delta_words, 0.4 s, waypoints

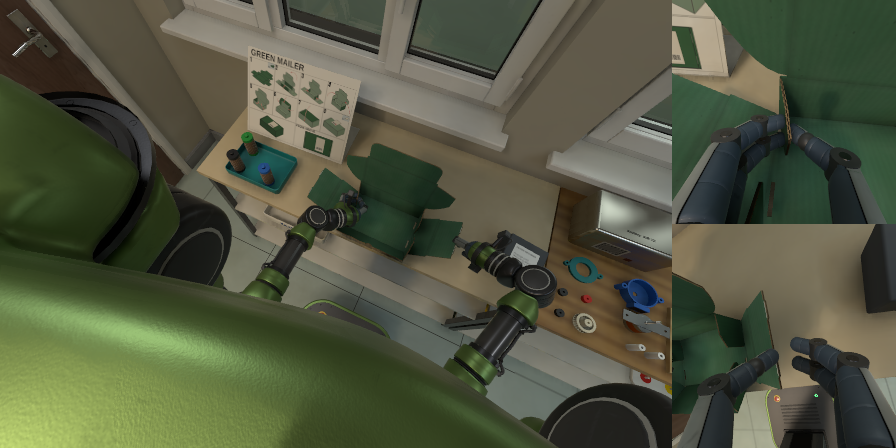R 376 784 253, 1 88 48, 80 28 -54, 13, tips 0 -14 143, 12 15 145, -12 15 145. L 70 860 456, 33 56 76, 91 3 -42, 0, tips 0 10 145, 12 -6 144, -12 -4 146. Base. Camera 909, 0 92 39, 100 0 0

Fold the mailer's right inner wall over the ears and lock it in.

R left 113 up 11 near 2 tipnear 10 ccw 6 tipright 10 open 13t500492503i500506501m500505502 L left 1 down 2 near 1 tipnear 4t500479489i500521489m500512495 B500500500
